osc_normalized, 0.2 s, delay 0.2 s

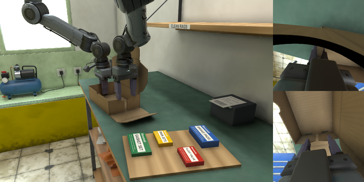R 257 -121 78, 1 0 -100, 100 -1 1, 60. L 260 101 31, 1 0 -100, -4 -100 0, 13. Base. Camera -169 -836 378, 53 79 -32, 83 -56 -1

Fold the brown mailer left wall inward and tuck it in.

[0.000, 0.000, 0.000, 0.000, 0.000, 0.000, -0.32, 0.002, 0.015, -0.019, 0.128, -0.008, -0.001, 0.86, 0.000, 0.000, 0.000]
